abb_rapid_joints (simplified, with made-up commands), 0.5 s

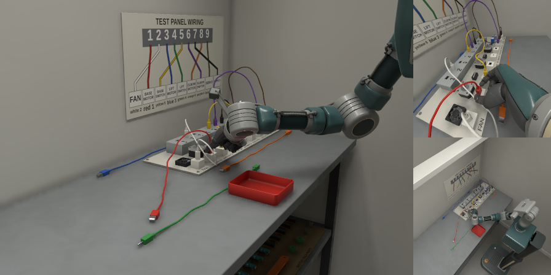R joints 27 12 -54 88 -29 -100 148, 580 -86 52, 70 -2 -71, 1 -100 3, 12, tips 16 28 124, 16 66 126, 7 43 69, -10 41 61, -22 41 54. Torso joints 780. Base. Camera 13 854 399, 51 -81 -28, -85 -53 1
MoveAbsJ [27.0,12.3,-53.7,88.2,-28.7,-100.1,147.7], v10, fine, tool0;
g_MoveTo 12.1;
Set_thumb [16.2,27.6,124.4];
Set_index [15.9,66.3,125.7];
Set_middle [6.5,43.1,68.6];
Set_ring [-10.1,41.0,60.6];
Set_little [-21.9,40.6,54.1];
Set_torso [779.8];
Set_base [0.0,0.0,0.0];

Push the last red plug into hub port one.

MoveAbsJ [20.8,12.7,-50.1,102.3,-32.7,-102.7,137.0], v150, fine, tool0;
g_MoveTo 15.1;
Set_thumb [15.2,25.6,124.4];
Set_index [14.7,67.6,125.7];
Set_middle [6.5,43.1,73.0];
Set_ring [-10.1,40.9,64.4];
Set_little [-21.6,39.9,58.0];
Set_base [-0.1,0.0,0.0];
